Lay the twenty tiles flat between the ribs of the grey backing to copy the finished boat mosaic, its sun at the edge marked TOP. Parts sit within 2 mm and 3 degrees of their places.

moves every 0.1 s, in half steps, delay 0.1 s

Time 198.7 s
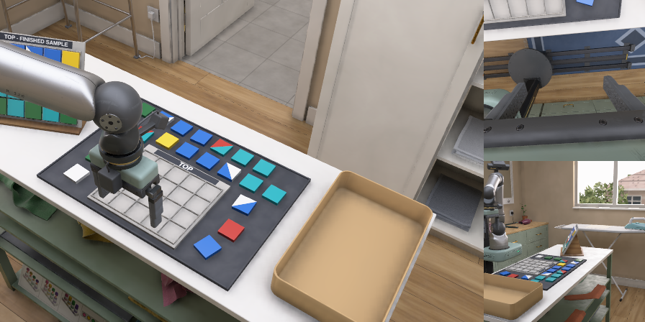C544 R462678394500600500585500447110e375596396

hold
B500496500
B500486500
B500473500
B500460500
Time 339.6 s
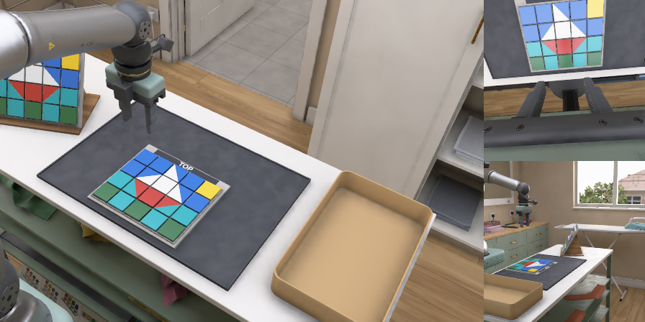C544 R460673446500600500584500446054e413595371

done
